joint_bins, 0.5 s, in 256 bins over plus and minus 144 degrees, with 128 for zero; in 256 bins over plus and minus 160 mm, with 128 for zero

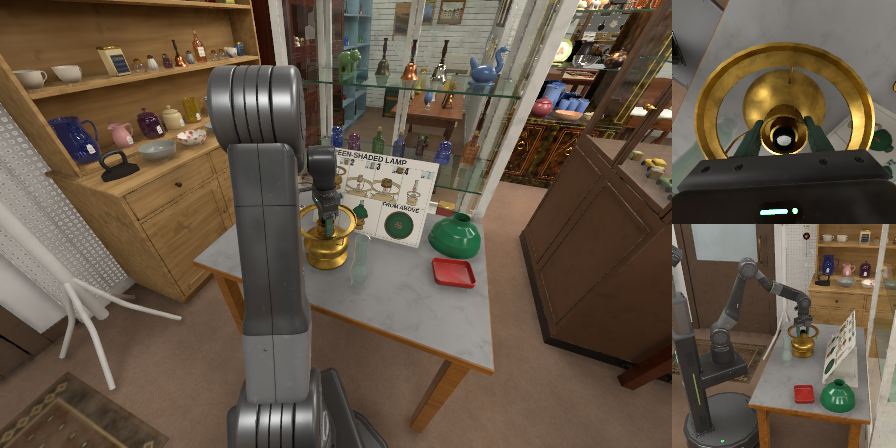R joints 19 34 82 0 65 71, 512 -226 131, 0 0 -100, 100 0 0, 56. Torso joints 330. Camera -88 -31 643, 73 -28 -62, -36 -93 0

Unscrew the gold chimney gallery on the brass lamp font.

128 128 128 128 128 73 107 128
